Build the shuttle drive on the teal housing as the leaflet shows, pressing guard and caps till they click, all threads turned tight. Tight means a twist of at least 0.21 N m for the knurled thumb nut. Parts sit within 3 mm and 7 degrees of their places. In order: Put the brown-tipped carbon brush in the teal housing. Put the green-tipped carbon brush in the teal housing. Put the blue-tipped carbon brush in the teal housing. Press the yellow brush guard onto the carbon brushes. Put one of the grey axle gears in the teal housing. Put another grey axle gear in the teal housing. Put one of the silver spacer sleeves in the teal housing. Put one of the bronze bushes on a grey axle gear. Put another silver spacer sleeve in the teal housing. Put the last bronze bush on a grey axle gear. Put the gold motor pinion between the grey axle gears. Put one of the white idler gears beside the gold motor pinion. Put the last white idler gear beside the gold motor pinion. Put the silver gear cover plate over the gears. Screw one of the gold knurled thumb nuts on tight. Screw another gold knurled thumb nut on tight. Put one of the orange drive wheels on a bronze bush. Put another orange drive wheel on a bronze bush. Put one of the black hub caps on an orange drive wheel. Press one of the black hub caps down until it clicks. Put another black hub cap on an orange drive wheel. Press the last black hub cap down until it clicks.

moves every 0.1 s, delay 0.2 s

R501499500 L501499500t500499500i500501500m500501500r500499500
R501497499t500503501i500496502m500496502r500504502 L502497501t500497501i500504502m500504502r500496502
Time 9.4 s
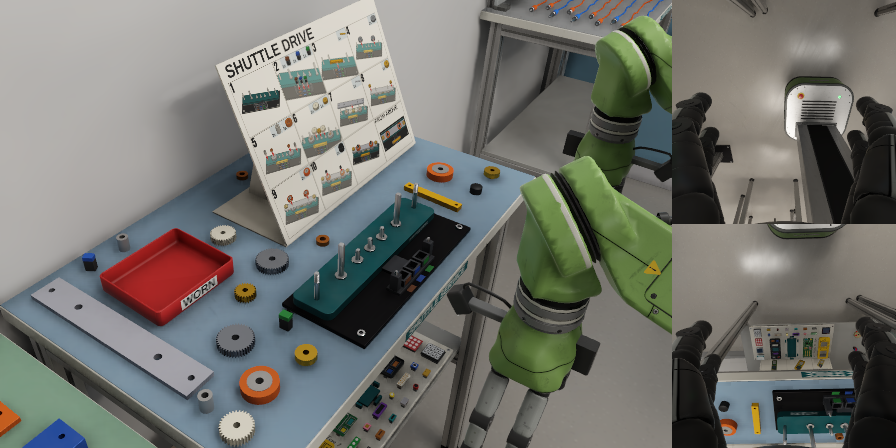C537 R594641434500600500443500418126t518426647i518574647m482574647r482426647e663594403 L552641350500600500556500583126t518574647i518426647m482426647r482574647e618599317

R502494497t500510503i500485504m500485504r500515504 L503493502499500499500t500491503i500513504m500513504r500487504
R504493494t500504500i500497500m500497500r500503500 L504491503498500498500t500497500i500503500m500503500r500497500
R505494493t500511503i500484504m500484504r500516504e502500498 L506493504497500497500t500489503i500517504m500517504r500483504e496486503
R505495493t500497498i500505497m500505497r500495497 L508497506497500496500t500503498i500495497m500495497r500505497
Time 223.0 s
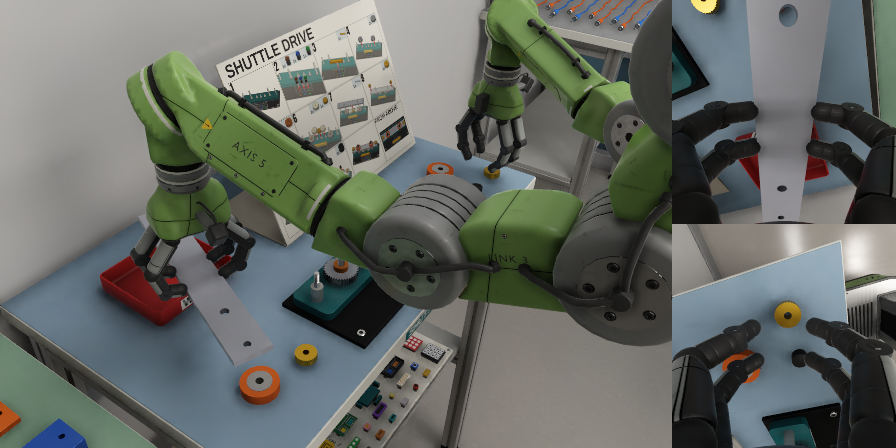C537 R574655506500600500565500424040t518472646i518528647m482528647r482472647e611605439 L463641402500600500415500448042t518529631i518471629m482471629r482529629e528594362

L538490527500522499500
L538491527500522499500
L537492527500522500500t500480491m500529486r500471485
L537494527500521500500
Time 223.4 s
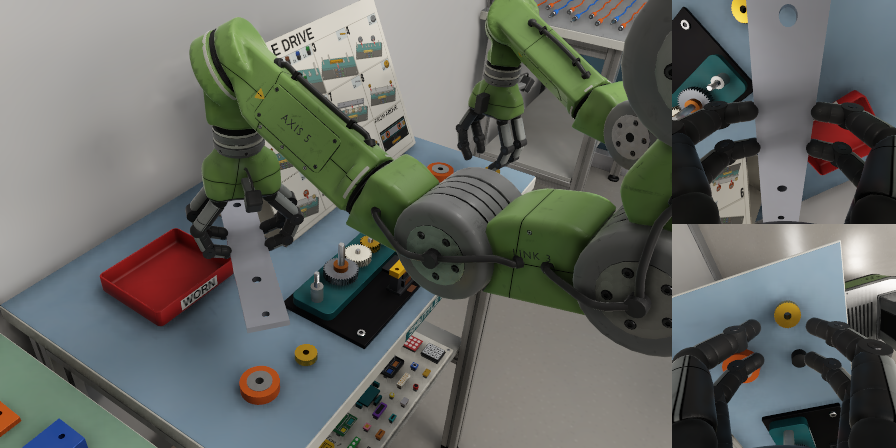C537 R574655506500600500565500424040t518472646i518528647m482528647r482472647e611605439 L478636414500600500403500476042t518529631i518471629m482471629r482529629e535593365

L538495527500521499500
L538497526500522499500
L538498526500522500500
L537500526500521500500
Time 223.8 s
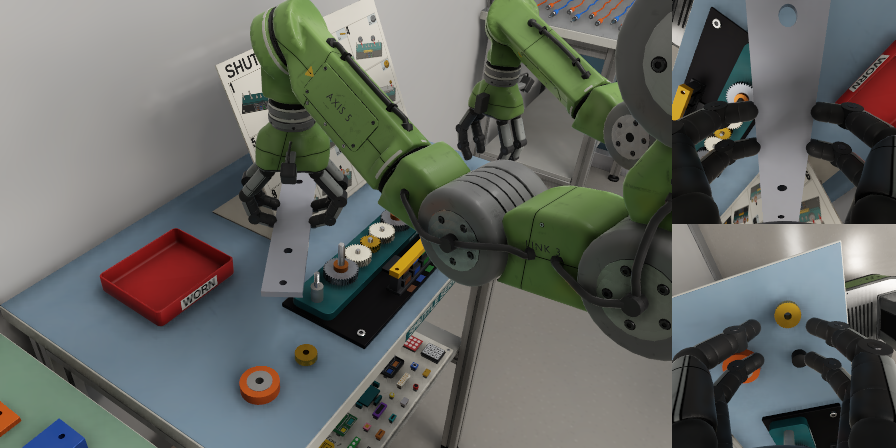C537 R574655506500600500565500424040t518472646i518528647m482528647r482472647e610605439 L493634425500600500400500506042t519529631i518471629m482471629r482529629e541593368

L536503526501521499500
L535506524501520499500
L530510520501517500500
L524514516500513500500
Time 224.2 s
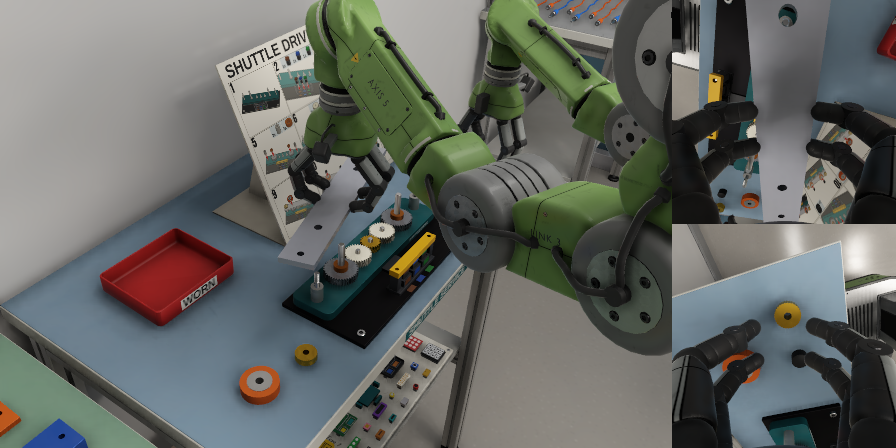C537 R574655506500600500565500424040t518472646i518528647m482528647r482472647e610605439 L508635437500600500407500536042t519529631i518471629m482471629r482529629e545593373

L515517510500509500500
L509517505501505500500
L503513501
L501508499
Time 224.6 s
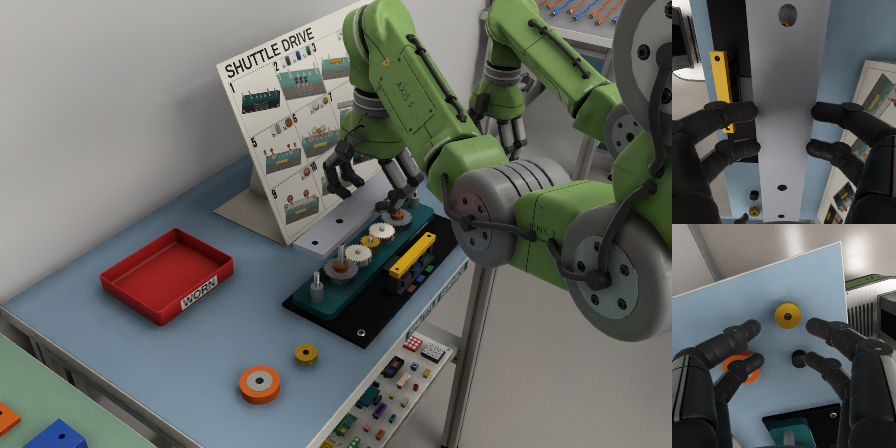C537 R574655506500600500565500424040t518472646i518528647m482528647r482472647e610605439 L517641445500600499416500554042t519529631i518471629m482471629r482529629e548596376

hold
hold
Lt500480489r500471486
hold
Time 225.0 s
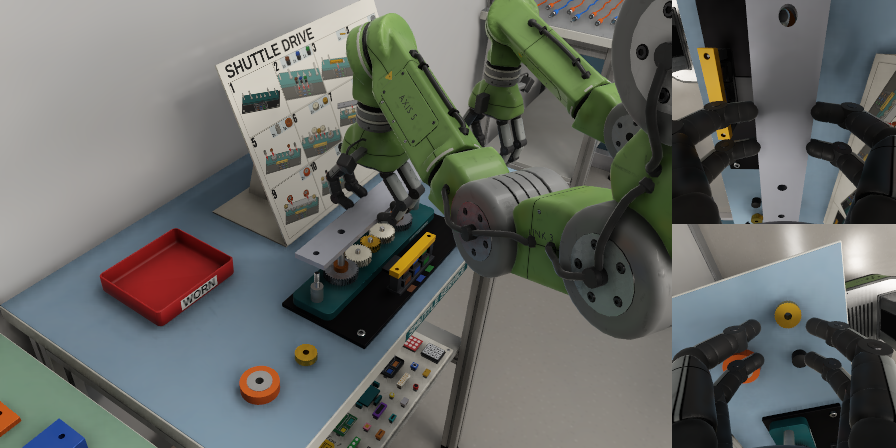C537 R574655506500600500565500424040t518472646i518528647m482528647r482472647e611605439 L518645445500600500417500556042t519529631i518471629m482471629r482529629e549599376

L500499498
L501500496502500501500
L502501495503501503500
L502502496
